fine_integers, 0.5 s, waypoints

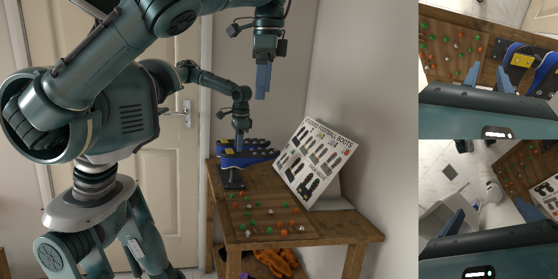R 413 52 487, 0 0 -100, 0 100 0, 110. L 302 417 208, 0 0 -100, -37 93 0, 36. Base. Camera 475 -613 583, -26 91 -32, 96 28 2
41331,5229,48708,-2,31414,-11,11000,30165,41721,20770,5987,-30821,23,3613,0,0,0

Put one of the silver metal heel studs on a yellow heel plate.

41306,5250,48702,-1,31417,-4,11000,36966,31172,8931,5414,-30950,164,2767,12,-9,-4
